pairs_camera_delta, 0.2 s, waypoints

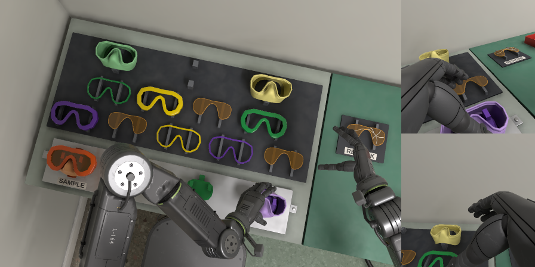R 309 36 893, -66 -25 70, 40 -91 5, 81, tips 13 -10 103, 18 89 104, 3 90 105, -11 90 102, -24 88 86. L 180 193 997, 57 17 80, -25 97 -4, 81, tips 13 8 104, 17 -87 105, 4 -88 105, -10 -88 102, -23 -86 87. Base. Camera 1146, 1 -14 -99

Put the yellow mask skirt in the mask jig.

R: position x=-21 y=-43 z=+33 rotation rx=+0.0 ry=+0.1 rz=+0.0 | L: position x=-30 y=-40 z=-24 rotation rx=-0.4 ry=-0.6 rz=-0.2 thumb thumb_x=+0 thumb_y=+1 thumb_z=+0 index index_x=+0 index_y=-1 index_z=+0 middle middle_x=+0 middle_y=-2 middle_z=+0 ring ring_x=+0 ring_y=-2 ring_z=+0 little little_x=+0 little_y=-1 little_z=+0 | base forward=+0 left=+0 turn_left=+0.0
